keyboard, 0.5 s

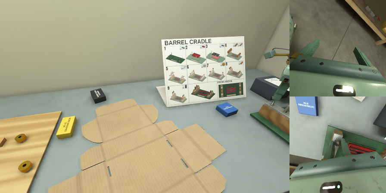R 501 276 411, 0 100 -1, 72 0 70, 22. L -285 851 -420, 29 51 -81, -82 -31 -48, 110. Base. Head -14 34. Camera 1234, 0 56 83, 100 0 0

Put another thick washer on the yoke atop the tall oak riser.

R> a1 f8 s1 x22
